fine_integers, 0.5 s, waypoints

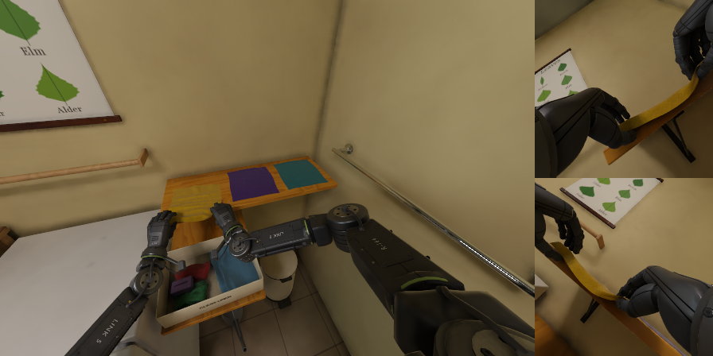R 630 -7 264, 78 21 -58, 57 15 81, 0, tips 13 40 102, 18 48 105, 3 46 105, -10 42 102, -23 44 92. L 645 133 269, 89 -24 -38, -37 9 -92, 20, tips 13 -23 104, 17 -56 105, 3 -56 105, -11 -55 102, -24 -56 92. Base. Head -20 35. Camera 136 -30 751, 76 -28 -58, -34 -94 0
63006,-673,26366,14583,18931,9699,0,1285,3952,10246,1814,4768,10529,286,4602,10474,-1046,4186,10156,-2276,4363,9169,64465,13259,26942,-13254,17178,-11511,2009,1264,-2318,10430,1742,-5592,10520,330,-5582,10510,-1055,-5456,10202,-2365,-5606,9200,0,0,0,-3501,6195

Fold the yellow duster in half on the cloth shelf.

63055,-681,26340,14587,18933,9697,0,1488,5424,9490,1681,3607,10089,400,4199,10269,-1046,3957,10055,-2266,4361,9170,64447,13225,26574,-13551,17593,-11118,0,1477,-4671,9598,1744,-4250,10146,330,-4920,10325,-1053,-4945,10199,-2358,-5105,9194,-1,-5,0,-3504,6196
